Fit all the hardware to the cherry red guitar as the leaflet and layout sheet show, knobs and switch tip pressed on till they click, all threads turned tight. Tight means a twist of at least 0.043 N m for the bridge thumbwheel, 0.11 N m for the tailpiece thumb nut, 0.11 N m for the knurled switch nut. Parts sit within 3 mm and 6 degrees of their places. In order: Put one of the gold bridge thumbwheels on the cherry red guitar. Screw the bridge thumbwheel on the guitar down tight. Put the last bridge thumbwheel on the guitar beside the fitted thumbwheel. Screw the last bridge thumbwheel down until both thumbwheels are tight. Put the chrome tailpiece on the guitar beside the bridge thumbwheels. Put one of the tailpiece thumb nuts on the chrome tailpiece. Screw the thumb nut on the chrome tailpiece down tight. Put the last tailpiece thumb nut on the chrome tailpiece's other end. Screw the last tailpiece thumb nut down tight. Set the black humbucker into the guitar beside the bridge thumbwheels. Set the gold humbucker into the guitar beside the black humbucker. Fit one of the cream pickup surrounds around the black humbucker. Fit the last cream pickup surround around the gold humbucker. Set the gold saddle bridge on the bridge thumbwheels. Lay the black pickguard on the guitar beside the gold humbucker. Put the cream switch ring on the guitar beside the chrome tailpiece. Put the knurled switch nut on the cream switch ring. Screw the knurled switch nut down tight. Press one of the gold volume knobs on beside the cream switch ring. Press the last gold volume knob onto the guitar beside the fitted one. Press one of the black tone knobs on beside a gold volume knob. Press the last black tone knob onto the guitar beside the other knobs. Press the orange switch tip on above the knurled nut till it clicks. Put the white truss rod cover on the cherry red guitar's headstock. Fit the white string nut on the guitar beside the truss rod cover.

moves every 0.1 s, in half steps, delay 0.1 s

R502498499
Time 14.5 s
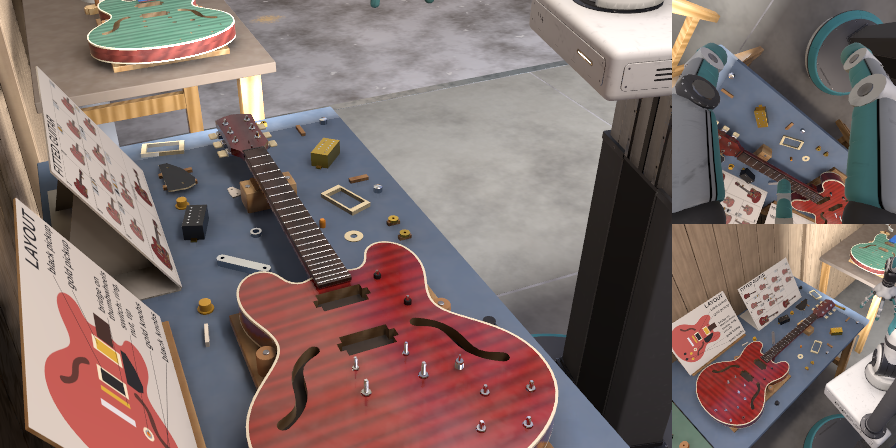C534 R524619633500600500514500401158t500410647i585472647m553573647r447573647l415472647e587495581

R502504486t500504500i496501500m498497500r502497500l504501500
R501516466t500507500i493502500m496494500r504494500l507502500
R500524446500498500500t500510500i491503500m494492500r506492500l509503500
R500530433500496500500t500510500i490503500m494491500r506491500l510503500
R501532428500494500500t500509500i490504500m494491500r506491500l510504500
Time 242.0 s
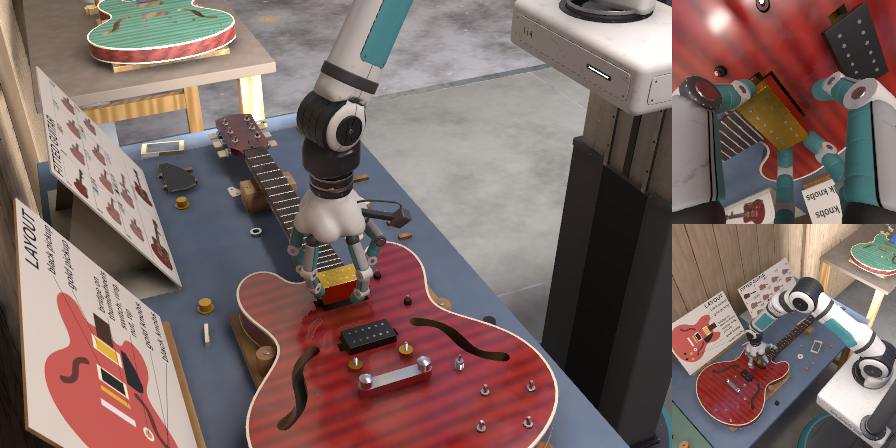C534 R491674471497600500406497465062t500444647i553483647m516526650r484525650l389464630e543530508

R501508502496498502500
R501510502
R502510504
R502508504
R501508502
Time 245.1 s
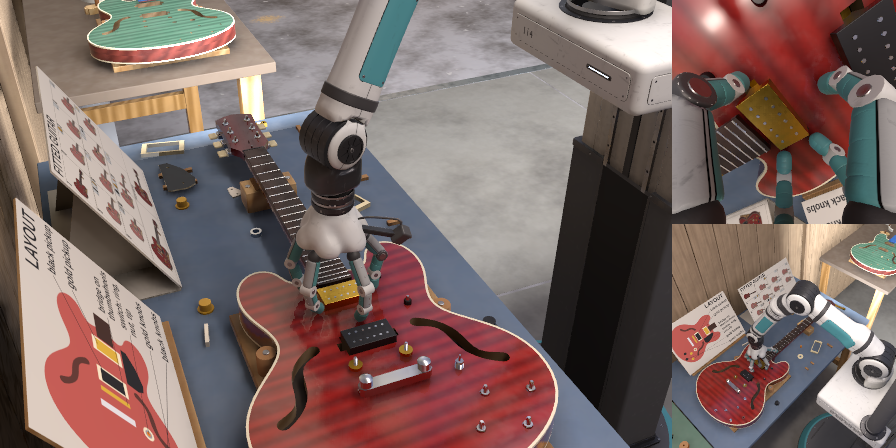C534 R491680471496600498407496464077t500436647i560481647m522530648r478531648l389464630e541534507

R502448504503500492500
R500460504
R499480503
hold
hold
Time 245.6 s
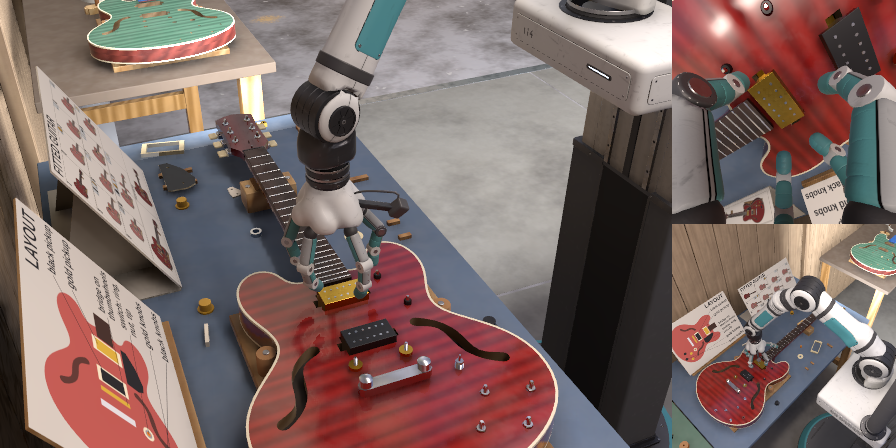C534 R491671471500600499407500464076t500436647i560481647m522530647r478530647l389464630e544529510

hold
B501493500
B503482500
B506469500
R497496508499500498500 B508458500
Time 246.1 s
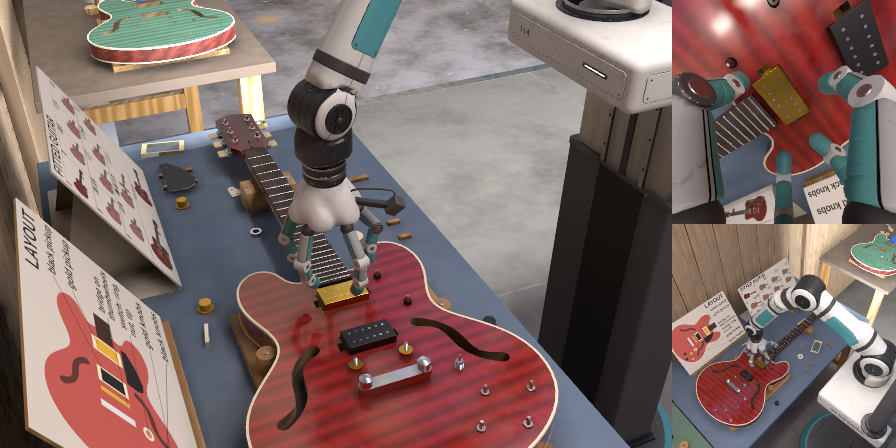C534 R489671475500600500407500464076t500436647i560481647m522530647r478530647l389464630e542529512

B510448501
B511441501
B512437501
B512437501
B512439501
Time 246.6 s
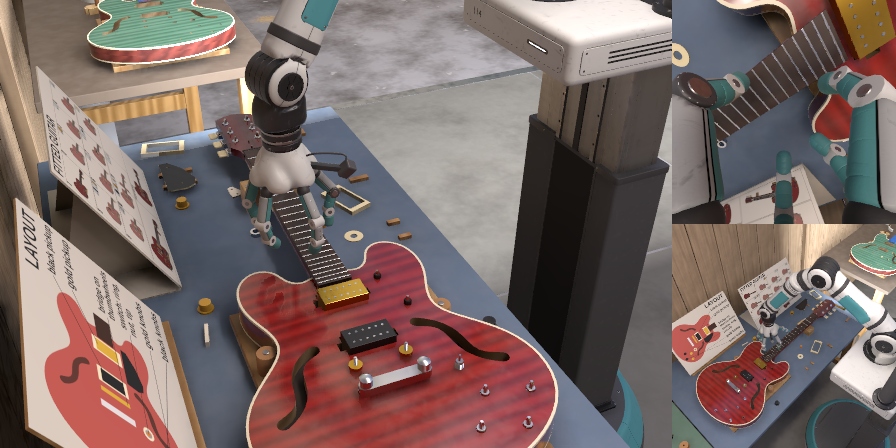C534 R473670500501600499407500464076t500436647i560481647m522530647r478530647l389464630e527529536

B511443500
B509449500
B507459500
B505471500
B503484500
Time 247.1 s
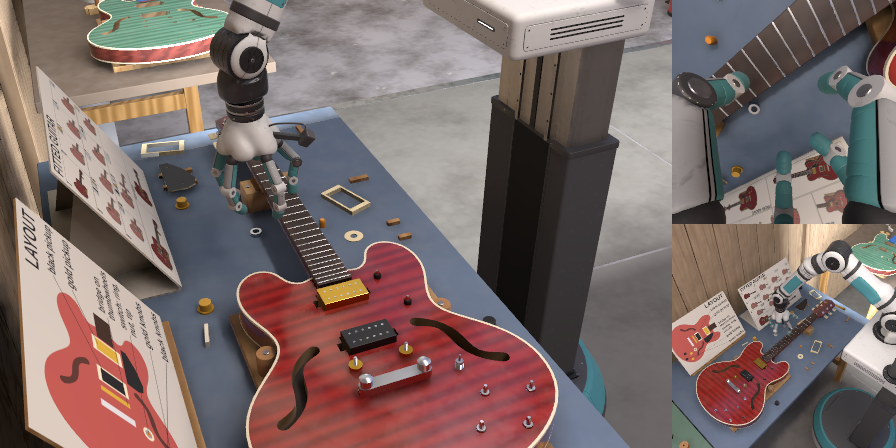C534 R458670524501600499407500464076t500436647i560481647m522530647r478530647l389464630e512529560

hold
hold
hold
hold
hold
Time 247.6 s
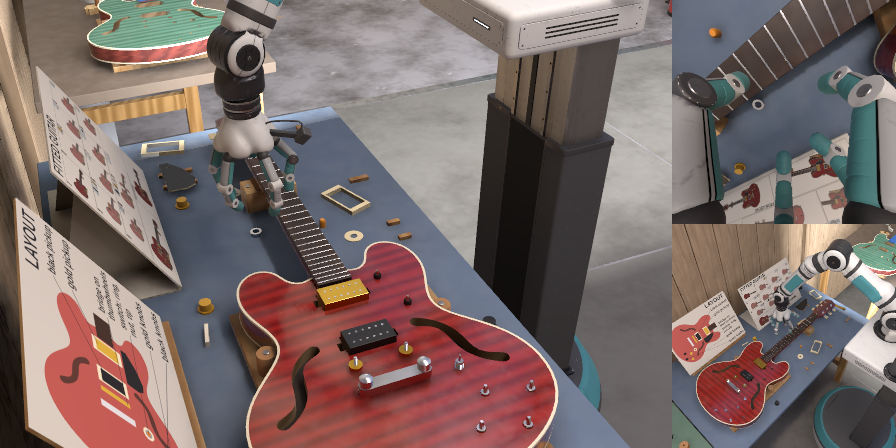C534 R457670525500600500407500464076t500436647i560481647m522530647r478530647l389464630e510529564

R493492517
R484486530500498500500
R469484554500492500500
R456488576500486500500
R444492593500474500500
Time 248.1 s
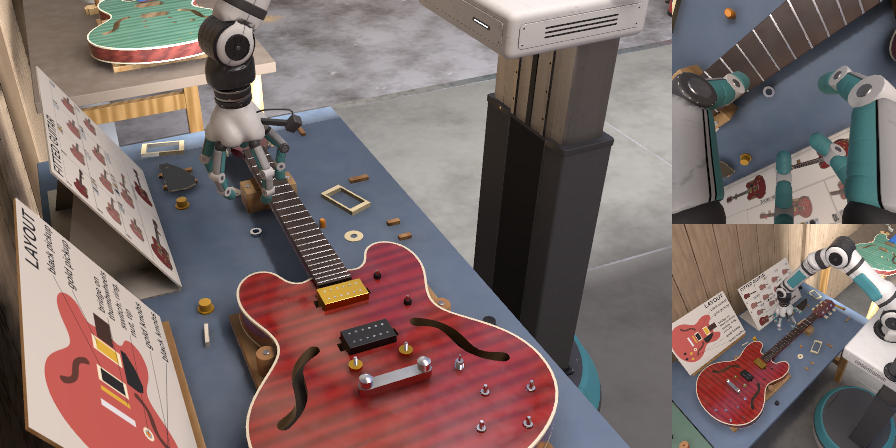C534 R452668533501600500408500460076t500436647i560481647m522530647r478530647l389464630e508528567

R439494600500464500500
R436496604500458500500
R439498605501456502500
R437498606501454502500
R439498605501454502500
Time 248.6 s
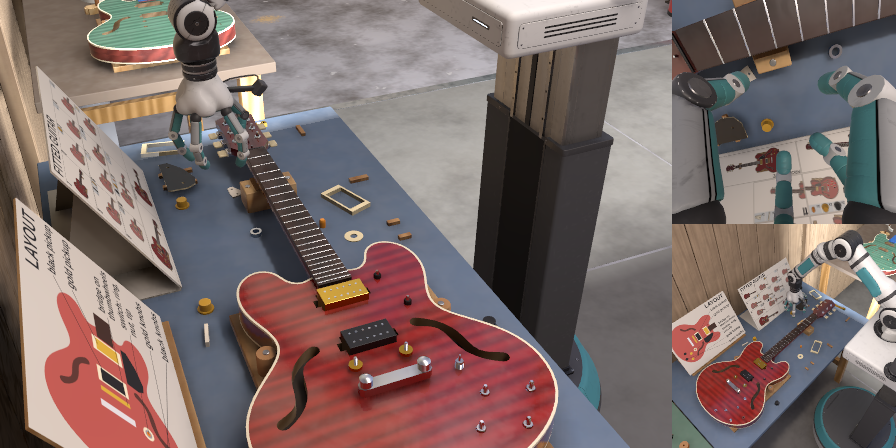C534 R435668559501600500428500431076t500436647i560481647m522530647r478530647l389464630e500529581

R436498604501454502500
R436500604501454502500
R436502604500454500500
R438504603500454500500
R438508603501454502500
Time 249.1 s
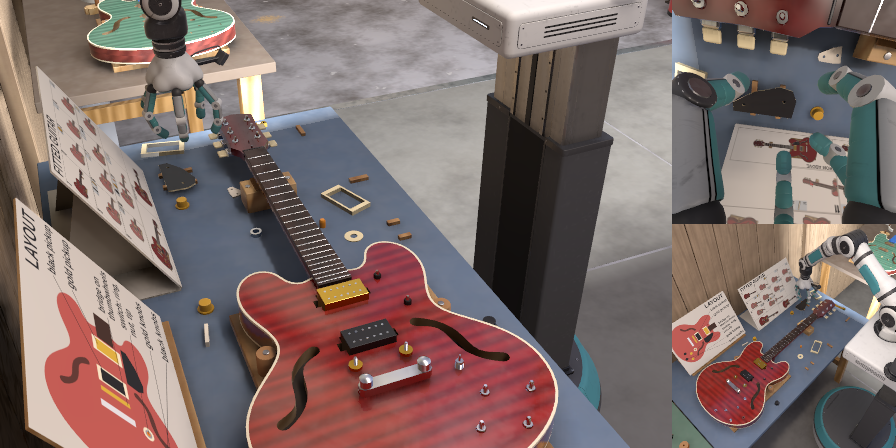C534 R417668586501600499463500407076t500436647i560481647m522530647r478530647l389464630e492536595

R440516602501454502500
R440526600501454502500
R444538593501456502500
R455556574501464502500
R470568551501474502500
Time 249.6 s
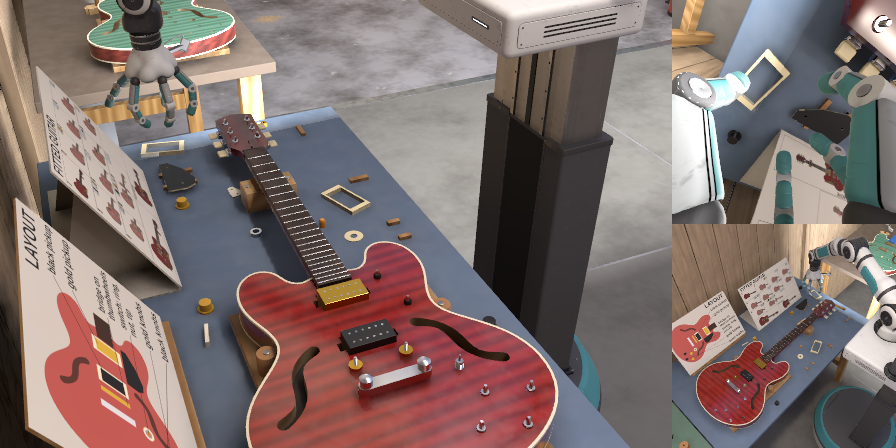C534 R400675612501600500504500400076t500436647i560481647m522530647r478530647l389464630e484552609

R486562525501484502500
R497546508
R502524499
hold
hold
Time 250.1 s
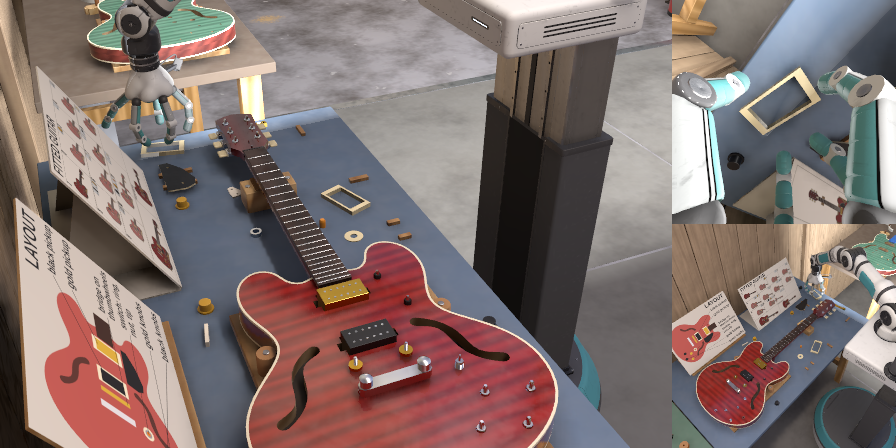C534 R397688617501600500514500401076t500436647i560481647m522530647r478530647l389464630e481568612

R504498498
Rm506509500r494509500l505502505
Rm508511501r492511501l512504509
Rm508511501r492511501l515505511
Rm508511501r492511501l515505510
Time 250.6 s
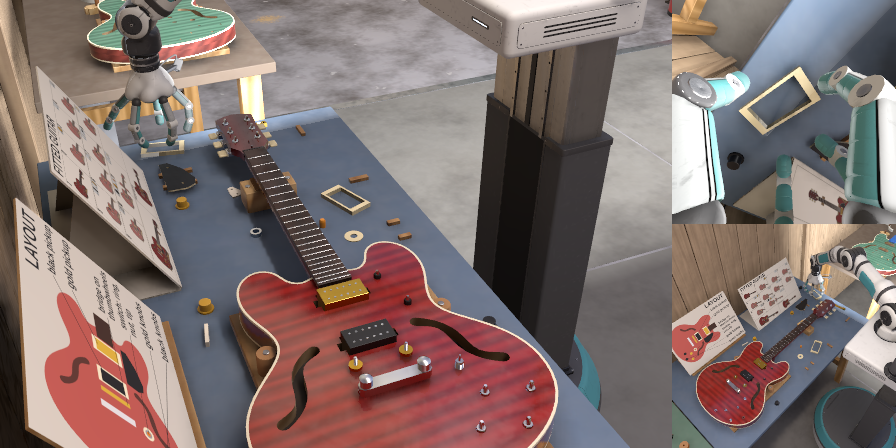C534 R397688617500600500514500401088t500436647i560481647m527537647r473537648l396466635e481568612

Rm508511499r493510499l516505508
Rm507510499r493510499l516505508
Rl514504506
Rr497504499l512504504
hold
